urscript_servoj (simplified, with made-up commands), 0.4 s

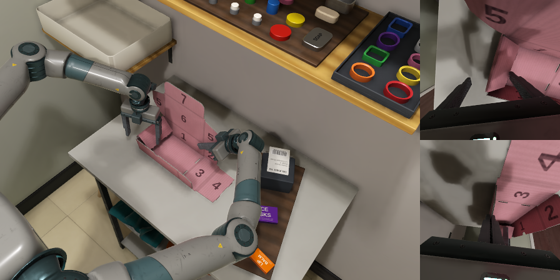R joints 67 24 -66 60 -73 68 -66, 751 -39 62, 0 74 -67, -100 1 1, 2. L joints 89 31 -101 92 -91 80 -96, 640 163 53, -2 2 -100, 39 -92 -3, 112. Torso joints 680. Base. Camera 88 -530 1142, 51 35 -78, 62 -78 6
right: servoj([1.1610, 0.4121, -1.1513, 1.0547, -1.2666, 1.1784, -1.1482])
right: rq_move(250)
left: servoj([1.5504, 0.5373, -1.7603, 1.6056, -1.5952, 1.3988, -1.6724])
left: rq_move(32)
set_torso([0.680])
set_base([0.000, 0.000, 0.0000])

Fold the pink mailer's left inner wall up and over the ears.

right: servoj([1.1543, 0.4082, -1.1510, 1.0466, -1.2666, 1.1767, -1.1629])
right: rq_move(255)
left: servoj([1.5569, 0.5232, -1.7736, 1.6173, -1.5825, 1.3870, -1.2944])
left: rq_move(20)
